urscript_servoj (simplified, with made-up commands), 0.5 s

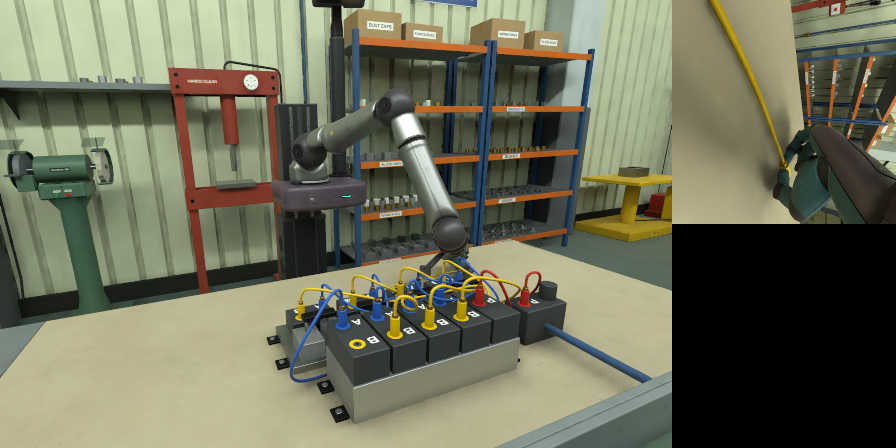R joints -26 72 -9 76 62 76 151, 456 328 822, 8 70 -70, -99 11 0, 1, tips 17 36 106, 19 60 107, 6 44 67, -10 40 60, -21 41 54. Torso joints 745. Base. Camera 1195 -349 1212, -90 35 -25, 37 93 -3
servoj([-0.4459, 1.2496, -0.1491, 1.3193, 1.0870, 1.3263, 2.6268])
rq_move(253)
set_thumb([0.017, 0.036, 0.106])
set_index([0.019, 0.060, 0.107])
set_middle([0.006, 0.044, 0.067])
set_ring([-0.010, 0.040, 0.060])
set_little([-0.021, 0.041, 0.054])
set_torso([0.745])
set_base([0.000, 0.000, 0.0000])

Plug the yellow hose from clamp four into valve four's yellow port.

servoj([-0.4479, 1.1943, -0.1513, 1.3556, 1.0761, 1.3376, 2.6433])
rq_move(255)
set_thumb([0.021, 0.061, 0.086])
set_index([0.024, 0.034, 0.088])
set_middle([0.006, 0.045, 0.063])
set_ring([-0.011, 0.042, 0.056])
set_little([-0.021, 0.042, 0.051])
set_base([0.000, 0.000, 0.0001])
